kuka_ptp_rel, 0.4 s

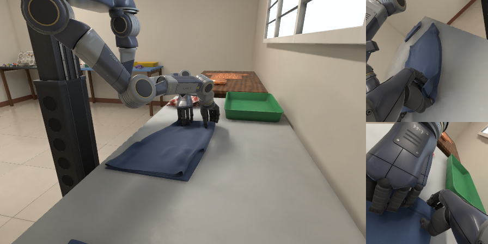R joints -29 46 -36 43 43 -54 -39, 452 226 16, 6 -6 -100, 10 99 -5, 25, tips 16 29 122, 21 68 124, 4 70 124, -12 70 122, -28 72 109. L joints -2 -1 34 97 41 -107 -109, 333 233 17, 12 -5 -99, -11 99 -6, 23, tips 16 -31 123, 21 -68 125, 4 -70 125, -12 -68 122, -28 -70 110. Torso joints 621. Base. Camera 558 -736 386, -21 91 -35, 97 22 -1

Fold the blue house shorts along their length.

R: GRIP(27.8)
R: SET_thumb({thumb_x -0.9, thumb_y -6.2, thumb_z 2.1})
R: SET_index({index_x -0.1, index_y 0.8, index_z 1.0})
R: SET_middle({middle_x 0.3, middle_y -1.5, middle_z 1.3})
R: SET_ring({ring_x 0.0, ring_y -3.5, ring_z 0.1})
R: SET_little({little_x 0.6, little_y -3.8, little_z 0.0})
L: GRIP(27.8)
L: SET_thumb({thumb_x 0.0, thumb_y 3.3, thumb_z 0.8})
L: SET_middle({middle_x 0.0, middle_y 1.0, middle_z 0.0})
L: SET_ring({ring_x 0.0, ring_y 1.9, ring_z 0.0})
L: SET_little({little_x 0.0, little_y 1.9, little_z 0.0})
